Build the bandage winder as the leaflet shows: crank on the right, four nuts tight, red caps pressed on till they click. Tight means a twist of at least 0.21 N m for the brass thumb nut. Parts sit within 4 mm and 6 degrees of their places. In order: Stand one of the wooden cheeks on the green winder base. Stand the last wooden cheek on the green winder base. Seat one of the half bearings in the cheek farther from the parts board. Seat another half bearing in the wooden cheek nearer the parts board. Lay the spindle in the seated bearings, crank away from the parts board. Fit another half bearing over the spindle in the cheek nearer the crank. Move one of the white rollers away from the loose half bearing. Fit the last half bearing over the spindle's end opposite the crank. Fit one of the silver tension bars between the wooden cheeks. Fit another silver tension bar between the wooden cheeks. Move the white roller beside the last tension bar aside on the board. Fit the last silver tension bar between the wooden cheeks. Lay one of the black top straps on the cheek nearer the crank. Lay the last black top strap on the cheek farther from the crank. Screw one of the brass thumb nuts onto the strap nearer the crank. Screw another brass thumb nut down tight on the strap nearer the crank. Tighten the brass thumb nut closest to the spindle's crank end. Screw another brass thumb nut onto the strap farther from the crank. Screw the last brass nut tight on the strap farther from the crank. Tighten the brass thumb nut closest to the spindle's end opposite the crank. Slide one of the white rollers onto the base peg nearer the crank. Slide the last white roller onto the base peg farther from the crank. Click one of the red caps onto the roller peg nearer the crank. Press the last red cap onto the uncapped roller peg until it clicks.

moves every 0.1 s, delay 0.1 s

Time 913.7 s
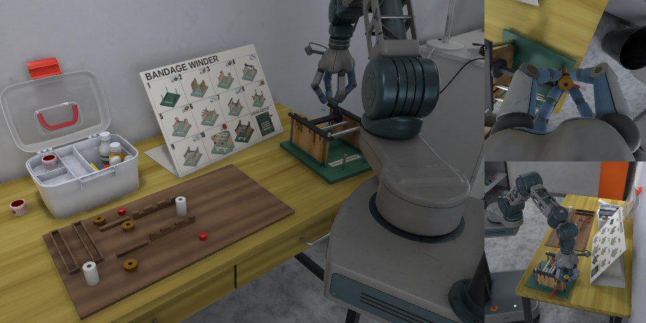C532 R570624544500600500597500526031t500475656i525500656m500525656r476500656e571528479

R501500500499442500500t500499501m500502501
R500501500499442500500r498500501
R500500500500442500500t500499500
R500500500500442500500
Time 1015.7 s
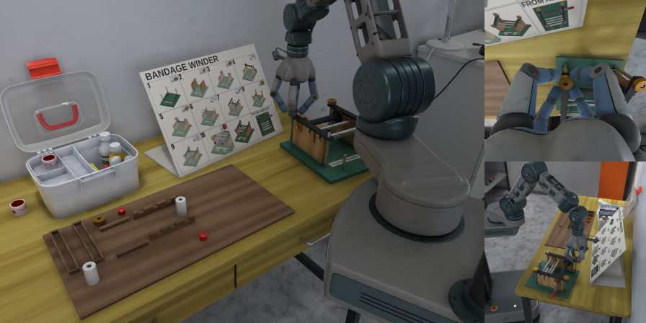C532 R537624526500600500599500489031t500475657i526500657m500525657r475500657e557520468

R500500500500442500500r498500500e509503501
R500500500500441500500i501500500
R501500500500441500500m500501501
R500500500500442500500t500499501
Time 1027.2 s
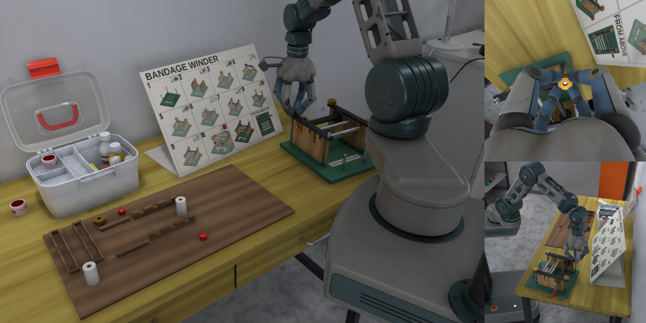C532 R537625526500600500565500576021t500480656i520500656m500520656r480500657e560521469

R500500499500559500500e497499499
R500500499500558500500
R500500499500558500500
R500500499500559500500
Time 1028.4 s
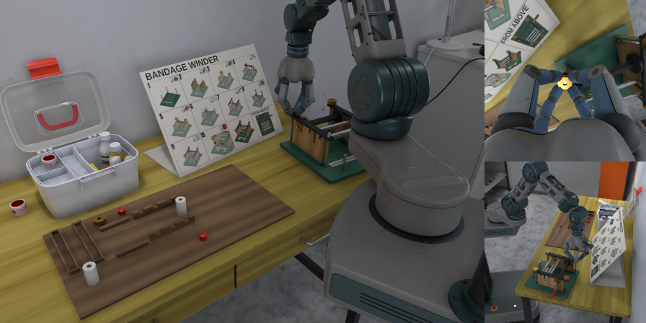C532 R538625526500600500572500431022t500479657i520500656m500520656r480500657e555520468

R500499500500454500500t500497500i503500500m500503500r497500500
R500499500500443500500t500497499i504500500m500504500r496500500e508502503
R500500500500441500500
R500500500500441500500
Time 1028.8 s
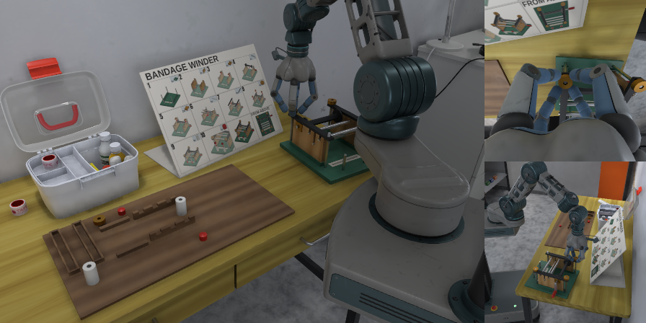C532 R538624526500600500600500490028t500476657i524500657m500523656r476500657e557520468

R499500500500441500500t500499500i501500500m500502500r498500500
R500500500500441500500t500498501i502500501m500503501r498500500
R501500500500442500500r498500500
R500500500500442500500e508504501
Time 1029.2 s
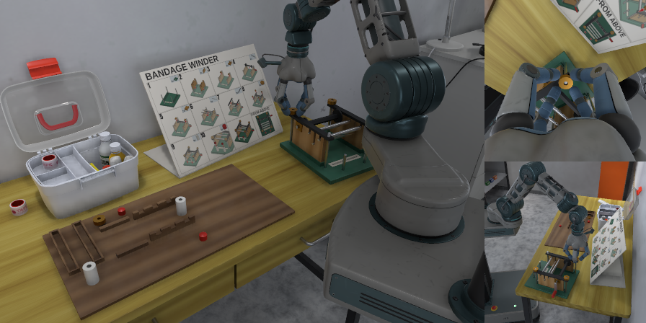C532 R538624526500600500571500570032t500474657i526500657m500526657r474500657e559521469

R499501500500441500500
R500501500500441500500t500499500i501500500r499500500
R500500500500446500500m500501500
R500500500500466500500
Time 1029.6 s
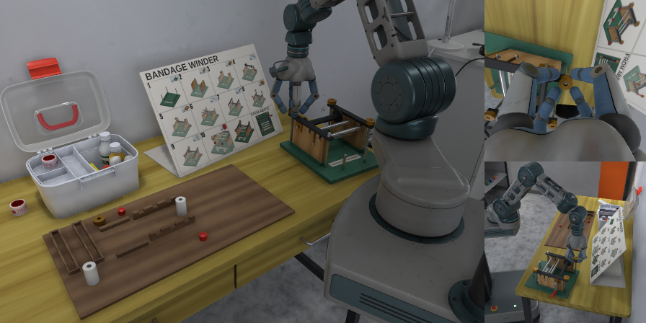C532 R537625526500600501492499600034t500473657i527500657m500526657r473500657e562522469

hold
R500500500500498500500
hold
hold
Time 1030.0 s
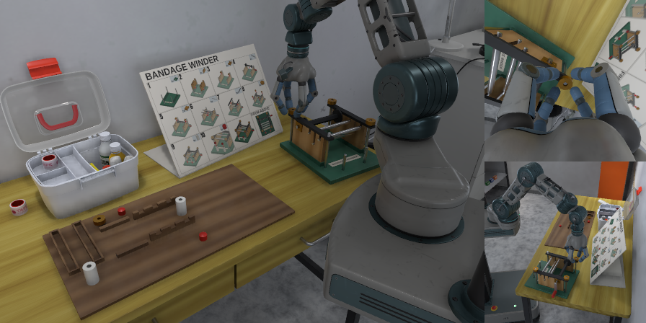C532 R537625526500600501472499596036t500473657i527500657m500527657r473500657e563522469

Rt500504500i495500500m500496500r504500500
hold
Rt500504500i495500500m500496500r504500500
Ri499500500m500499500r501500500
Rt500503499i495500498m500496498r504500498
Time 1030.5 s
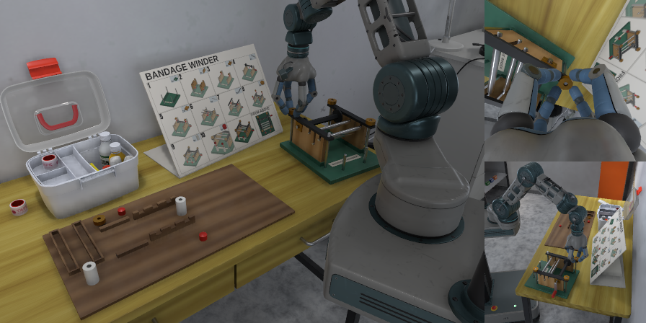C532 R538625526500600501472499596028t500477657i523500657m500524657r476500657e563522469

Rt500502500i498500500m500498500r503500500
Rt500502499i496500498m500496499r504500499
Rt500504498i492500496m500492497r507500497
R500500500500504500500t500505498i490500496m500491496r508500496
R500500500500522500500m500491496r508500496
R500499500500542500500i491500496
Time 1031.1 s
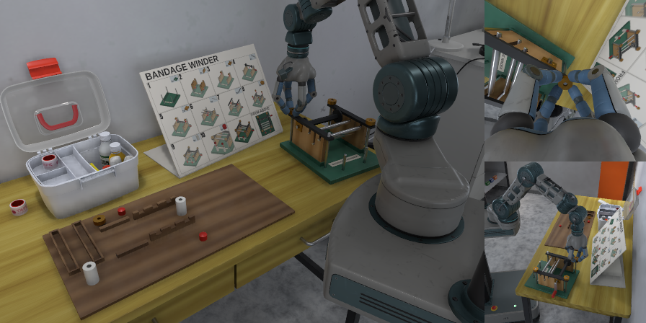C532 R537625526500600500474499597022t500480656i520500657m500521657r479500656e562522469

R500499500500551500500t500504498i490500495m500491496r508500496
R500499500500553500500i489500495m500490496r509500496
R501499500500554500500e498499500
R501499499500553500500
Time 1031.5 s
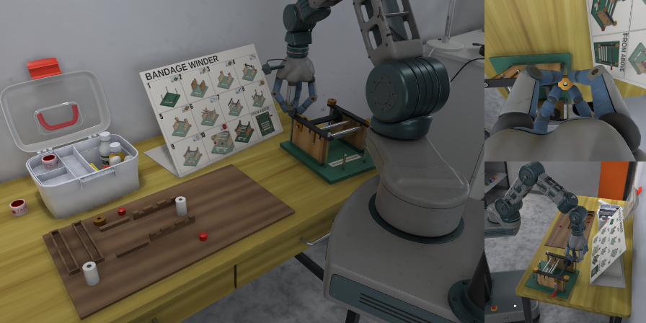C532 R537625526500600500542500591022t500480656i520500657m500521656r480500656e560521469

R501499499500553500500
R500499499500553500500
R501499499500553500500
R501499499500553500500
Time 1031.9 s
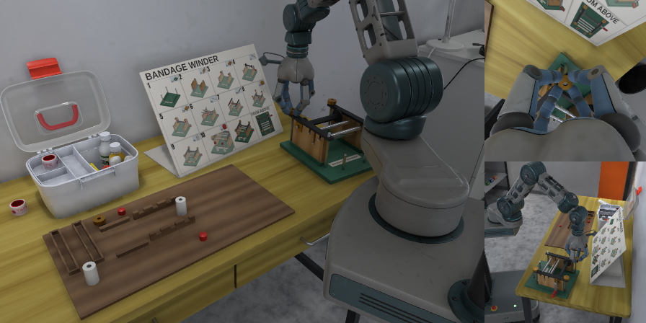C532 R537625526500600500594500534022t500480656i520500657m500521657r480500656e558521469

R501499499500554500500
R501499499500550500500e497499500
R500499499500531500500
R500499499500511500500
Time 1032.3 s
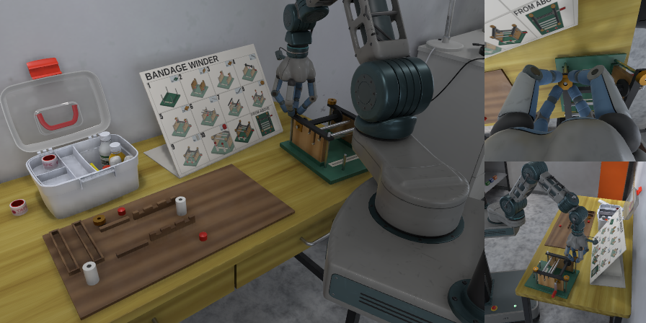C532 R537625526500600500591500458022t500480656i520500657m500520657r480500656e556520468

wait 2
Rt500504498i492500496m500493497r506500497
Rt500501499i497500499m500498499r502500499
Rt500499500i501500500m500501500r499500500
Rt500497500i503500500m500503500r497500500
Rt500496500i504500500m500505500r496500500
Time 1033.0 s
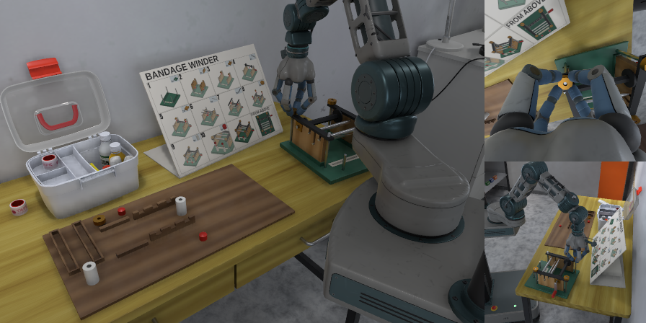C532 R537625526500600500586500449024t500479656i521500657m500521657r479500656e556520468

Rm500504500r496500500
R500500500i504500500m500503500
Rt500498501m500503500r497500501
Rt500497501i503500500
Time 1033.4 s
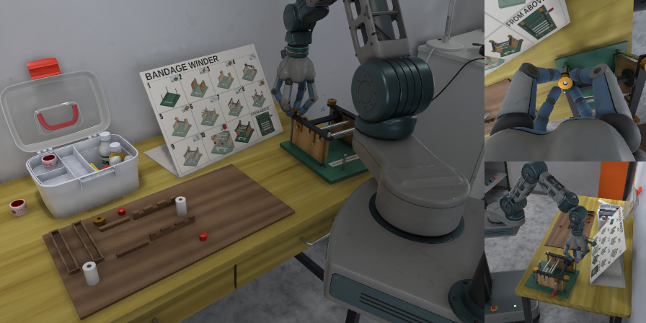C532 R537625526500600500586500450032t500475656i525500657m500526657r475500656e556520468

Rm500502501r498500501
hold
Rr499500500
Rr499500500
R500498500m500499500
R500490500t500503499i496500498m500494498r505500498
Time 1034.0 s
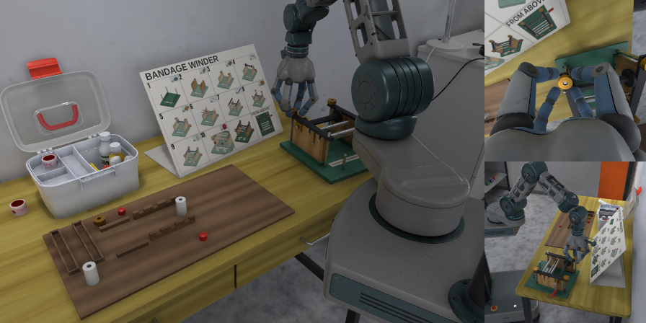C532 R538625526500600500586500450037t500472657i528500657m500528658r472500657e556520468

R500483499500499500500t500502500i498500500m500498500r502500500
R496483495499497500500t500502499i497500499m500496498r504500499
R491489490499494500500t500504499i493500498m500493497r507500498
R482498481500490500500t500500501i500500501m500499500r500500501
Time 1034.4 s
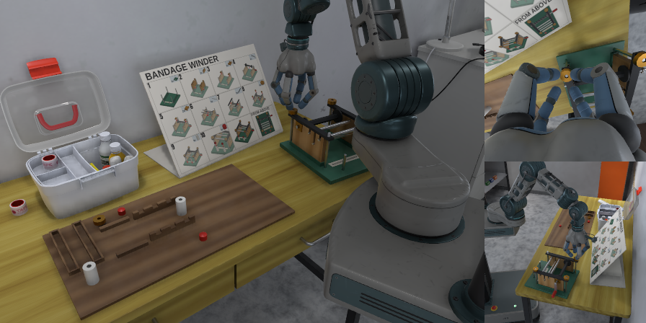C532 R536619525500600500588500452031t500474656i525500656m500524656r475500656e557518466

R474504471500487500500t500502500i497500499m500496499r503500499
R467508462500482500500t500498501i504500502m500505502r496500502
R462510457500477500500
R460510455500474500500e484495482
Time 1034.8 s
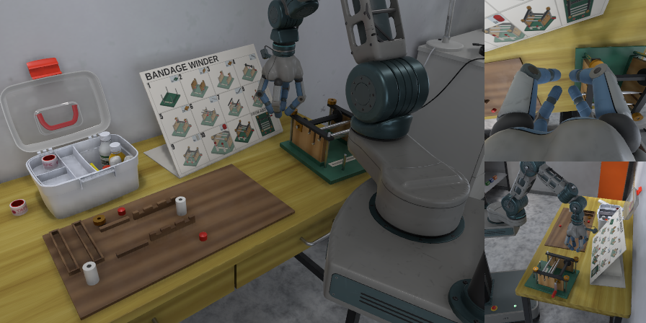C532 R524621511500600500596500474028t500475657i524500656m500523656r477500657e552515459

R459510455500472500500m500502501e483497483
R460510455499470500500e481498484
R459510454499468500500e479499485
R459510454500468500500e478500485
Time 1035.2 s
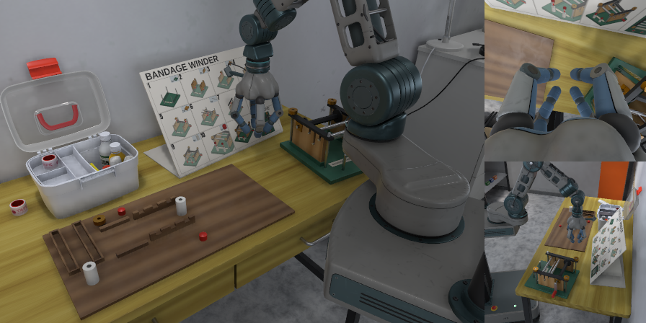C532 R507625492500600500599500517033t500474657i526500657m500526657r475500657e544513452

R460510455500468500500
R460510454499468500500
R459510454499468500500
R460511455500468501500
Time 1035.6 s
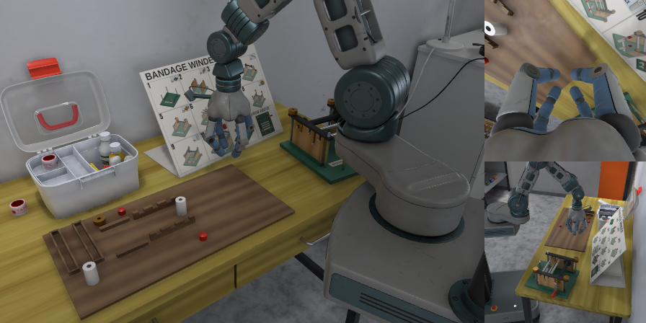C532 R489630472501600500579499561033t500474657i526500657m500526657r475500657e534514445

R459510455500470501500
R460510455500472500500
R460510455500473500500
R460510456500476501500
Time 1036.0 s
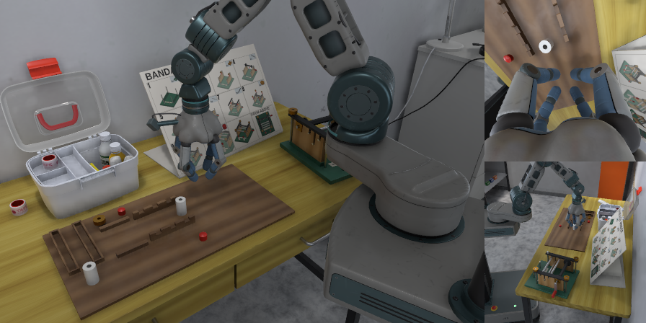C532 R471634453501600500545499589033t500474657i526500657m500526657r475500658e520517437

R463510458499480501500
R469511464499484500500
R476513473500489500500
R486514485500495501500
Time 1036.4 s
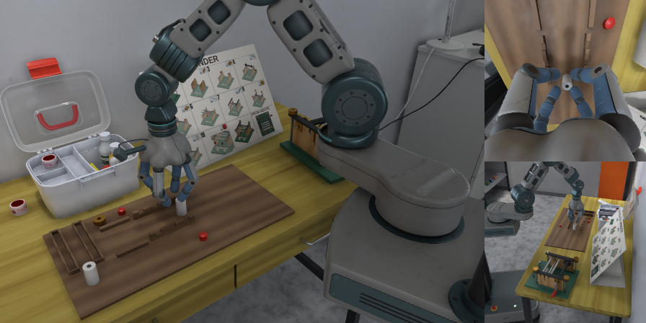C532 R457639436501600500518500598033t500474657i526500657m500526657r475500658e507521429

R494514494
R499509499e499507503
Re501503502
R501500501500500500500
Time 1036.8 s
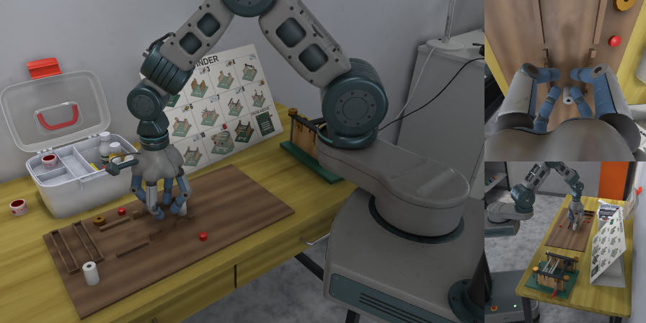C532 R454644434500600500516500599033t500474657i526500657m500526657r475500658e502525427

hold
R500501500
R501505500
R500510500
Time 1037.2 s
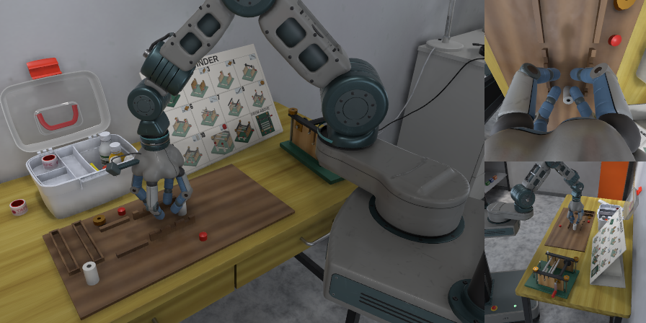C532 R454644434500600500516500599033t500474657i526500657m500526657r475500658e502525427

R499513500
R500513499
R502509497
R503505496
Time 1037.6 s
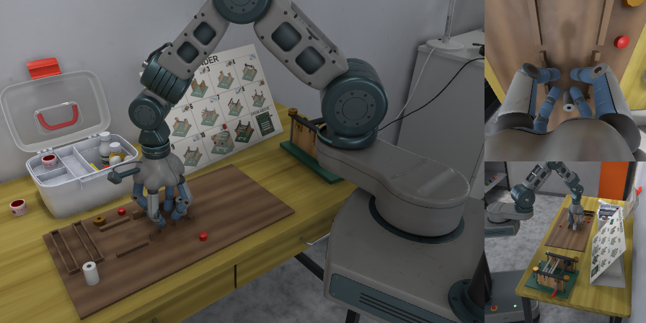C532 R454649433500600500516500599033t500474657i526500657m500526657r475500658e499528427

R504502495
R504500495
R505500494
R505500493r498500500
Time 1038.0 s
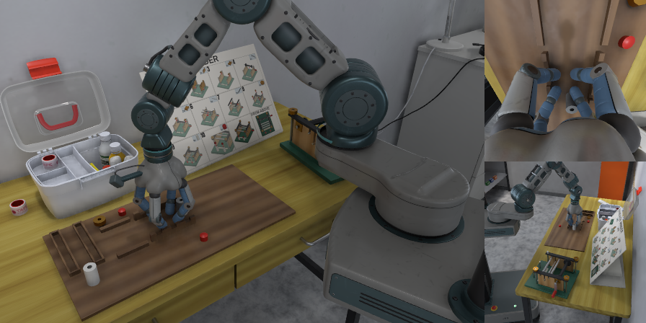C532 R455650432500600500516500599032t500475657i526500657m500526657r476500657e499528427

R506501493t500498501
R506501493r497500501
R506501493
R505500493r496500501
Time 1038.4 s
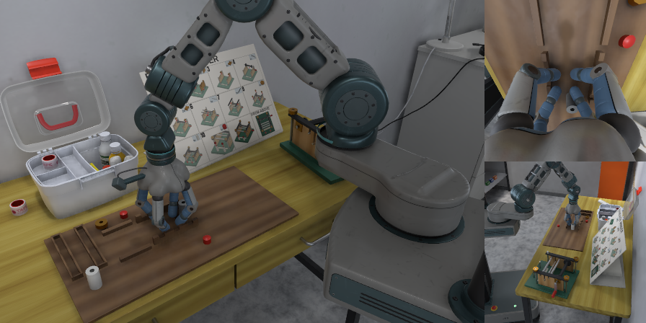C532 R457650429500600500516500599032t500475657i526500657m500526657r476500657e500527425

R505501493t500497501
R504501494r496500501
R502501499r496500502
R499500502
